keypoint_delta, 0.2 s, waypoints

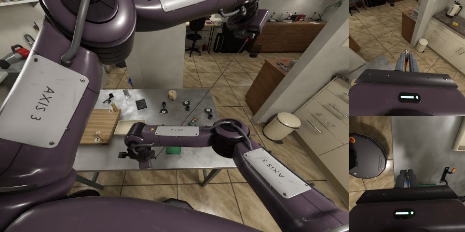R -139 616 236, -5 97 22, -16 -23 96, 12. L 297 134 546, 62 53 58, 70 -5 -71, 12. Base. Head 12 49. Camera 684, 0 75 66, 100 0 0

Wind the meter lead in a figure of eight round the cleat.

R500501500498497512502502489 L506494504493500509509499492
